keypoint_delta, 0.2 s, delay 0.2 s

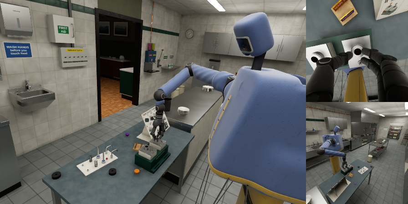R 95 744 1227, 0 100 0, 73 0 68, 22, tips 0 -23 177, 15 22 178, -15 22 178. Base. Camera 921, 3 34 94, 100 -8 0

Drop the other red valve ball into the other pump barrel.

R476471492507501510490501490t500509497i500494498m500493498 B500500500
